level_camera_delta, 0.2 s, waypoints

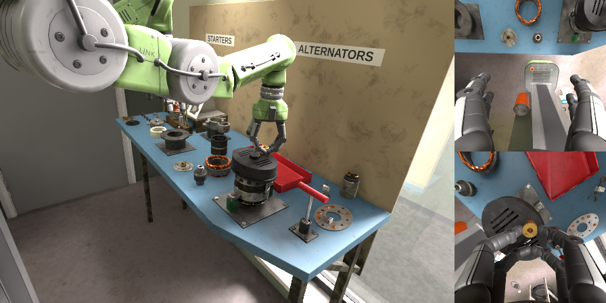R 121 309 670, 0 100 0, 100 0 -1, 19, tips 18 -18 147, 18 18 146, -18 6 142, -18 -5 142. L -171 202 736, 0 100 0, 58 0 -82, 126, tips 18 74 147, 18 -74 147, -18 -74 147, -18 74 147. Base. Camera 500, 2 43 90, 100 -4 0

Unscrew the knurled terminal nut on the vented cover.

R500498501500501500503t500499500i500502500m500501500r500498500 L500500500 B501500500
